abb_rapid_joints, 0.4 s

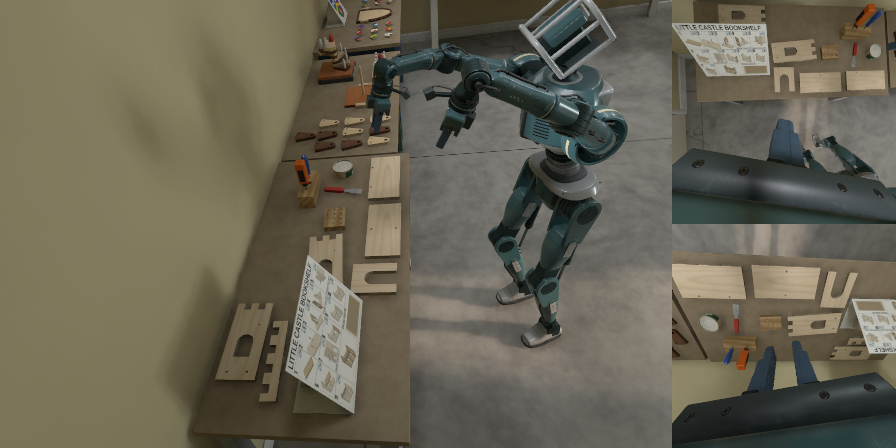R joints 117 9 -105 38 106 -92 32, 642 -138 491, 26 -3 -96, 8 100 -1, 24. L joints 137 27 -112 39 125 -101 -19, 565 274 653, 33 -22 -92, -56 -83 -1, 0. Torso joints 496. Base. Camera 951 1250 1386, -5 -73 -68, -96 22 -17
T_ROB_R: MoveAbsJ [117.1,8.7,-104.7,38.4,105.8,-92.1,32.3], vmax, fine, tool0;
T_ROB_R: g_MoveTo 23.9;
T_ROB_L: MoveAbsJ [137.1,26.7,-112.1,39.0,124.9,-100.7,-19.4], vmax, fine, tool0;
T_ROB_L: g_MoveTo 0.0;
Set_torso [495.8];
Set_base [0.0,0.0,0.0];

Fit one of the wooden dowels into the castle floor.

T_ROB_R: MoveAbsJ [116.6,7.6,-104.8,36.3,105.7,-92.3,31.4], vmax, fine, tool0;
T_ROB_R: g_MoveTo 24.0;
T_ROB_L: MoveAbsJ [136.5,26.1,-112.2,37.5,124.9,-100.9,-20.2], vmax, fine, tool0;
Set_base [6.4,0.5,0.4];
